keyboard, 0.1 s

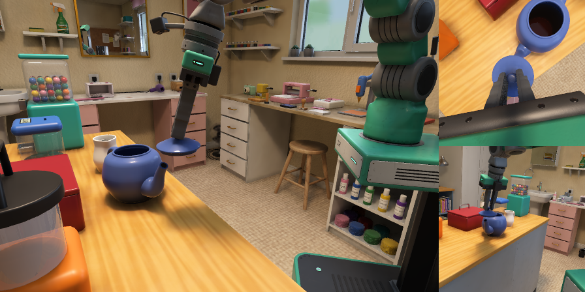R -76 131 486, -27 96 -4, -14 0 99, 18. Camera 319, 1 32 95, 100 -2 0

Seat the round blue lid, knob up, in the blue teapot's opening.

> a18 r4 w13 x18
